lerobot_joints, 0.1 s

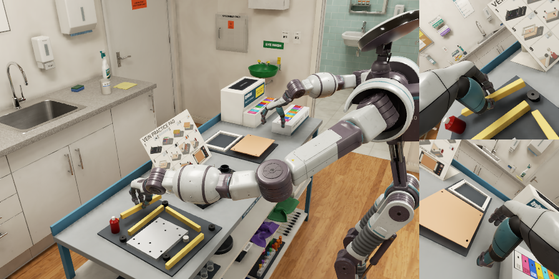R joints 67 64 -63 123 -138 71 -121, 632 -272 131, 0 0 -100, 100 -1 0, 100, tips 22 -2 153, 30 119 155, 6 119 154. L joints 67 56 -50 51 99 -38 -38, 853 659 69, 23 -5 -97, -95 19 -23, 11, tips 21 -41 153, 34 -71 155, 9 -73 154. Torso joints 531. Base. Camera -118 1633 1023, 48 -76 -44, -85 -52 -3
{"right_j1.pos": 67.2, "right_j2.pos": 64.4, "right_j3.pos": -63.0, "right_j4.pos": 122.6, "right_j5.pos": -138.4, "right_j6.pos": 71.2, "right_j7.pos": -120.5, "right_grip.pos": 84, "right_thumb_x.pos": 21.7, "right_thumb_y.pos": -2.0, "right_thumb_z.pos": 153.2, "right_index_x.pos": 29.8, "right_index_y.pos": 118.6, "right_index_z.pos": 154.8, "right_middle_x.pos": 5.8, "right_middle_y.pos": 118.7, "right_middle_z.pos": 154.4, "left_j1.pos": 66.9, "left_j2.pos": 56.4, "left_j3.pos": -49.6, "left_j4.pos": 51.3, "left_j5.pos": 98.7, "left_j6.pos": -38.3, "left_j7.pos": -38.1, "left_grip.pos": 9, "left_thumb_x.pos": 21.0, "left_thumb_y.pos": -40.9, "left_thumb_z.pos": 152.8, "left_index_x.pos": 34.3, "left_index_y.pos": -71.2, "left_index_z.pos": 154.7, "left_middle_x.pos": 8.6, "left_middle_y.pos": -72.7, "left_middle_z.pos": 154.0, "t1.pos": 531.2, "forward.pos": 0.0, "left.pos": 0.0, "turn_left.pos": 0.0}

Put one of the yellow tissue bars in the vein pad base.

{"right_j1.pos": 67.2, "right_j2.pos": 64.5, "right_j3.pos": -63.0, "right_j4.pos": 122.6, "right_j5.pos": -138.4, "right_j6.pos": 71.2, "right_j7.pos": -120.5, "right_grip.pos": 84, "right_thumb_x.pos": 21.6, "right_thumb_y.pos": -2.0, "right_thumb_z.pos": 153.1, "right_index_x.pos": 29.8, "right_index_y.pos": 118.6, "right_index_z.pos": 154.8, "right_middle_x.pos": 5.8, "right_middle_y.pos": 118.2, "right_middle_z.pos": 154.4, "left_j1.pos": 66.0, "left_j2.pos": 60.8, "left_j3.pos": -49.7, "left_j4.pos": 60.7, "left_j5.pos": 96.2, "left_j6.pos": -36.9, "left_j7.pos": -30.4, "left_grip.pos": 0, "left_thumb_x.pos": 22.4, "left_thumb_y.pos": -51.7, "left_thumb_z.pos": 149.4, "left_index_x.pos": 33.1, "left_index_y.pos": -65.2, "left_index_z.pos": 152.8, "left_middle_x.pos": 8.6, "left_middle_y.pos": -68.7, "left_middle_z.pos": 152.3, "t1.pos": 531.3, "forward.pos": -0.1, "left.pos": 0.0, "turn_left.pos": 0.0}
